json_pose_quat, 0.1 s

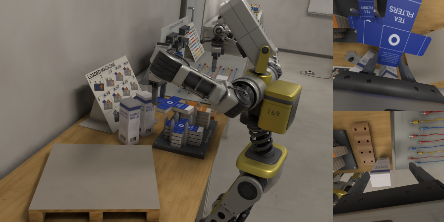R 410 -429 243, 0 0 -100, 40 -92 0, 110. L 388 183 234, 0 1 -100, -7 100 1, 56. Base. Camera -298 1323 771, 45 -80 -40, -85 -52 9
{"right": {"position": [0.410, -0.429, 0.243], "rotation": [0.000, 0.979, 0.206, 0.000], "gripper": 0.110}, "left": {"position": [0.388, 0.183, 0.234], "rotation": [0.001, -0.034, 0.999, 0.004], "gripper": 0.056}, "base": [0.000, 0.000, 0.000]}

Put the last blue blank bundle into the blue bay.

{"left": {"position": [0.380, 0.133, 0.217], "rotation": [-0.005, -0.082, 0.997, 0.002], "gripper": 0.042}}
